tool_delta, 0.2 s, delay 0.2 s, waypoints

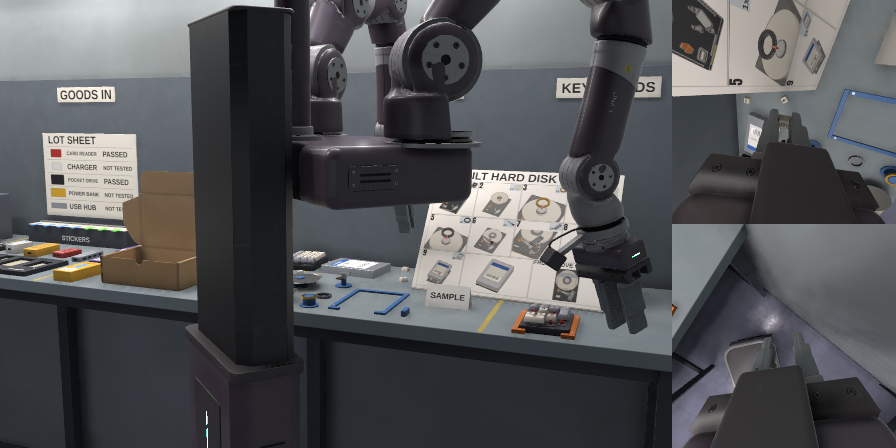R 421 296 998, 31 95 5, 43 -10 -90, 28. L 161 251 1606, 18 94 28, -41 33 -85, 17. Base. Camera 1245, 0 15 99, 100 0 0

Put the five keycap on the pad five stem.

R501499500500500500500 L583591472493510496496 B501500500
